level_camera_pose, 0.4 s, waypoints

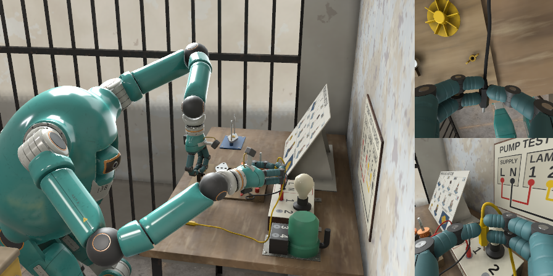R 190 579 1236, 77 7 63, 63 -1 -77, 4, tips 0 -12 130, 12 8 131, -12 10 131. L -40 701 1456, 4 100 3, -47 4 -88, 4, tips 0 12 130, 12 -8 131, -12 -10 131. Base. Camera 778, 0 37 93, 100 1 0
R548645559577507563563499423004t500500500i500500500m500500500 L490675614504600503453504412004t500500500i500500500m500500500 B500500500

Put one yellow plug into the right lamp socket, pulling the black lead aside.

R550655561578507563563499422000t500515489i500488492m500486492 L490675614504600502453504412000t500485489i500512493m500514492
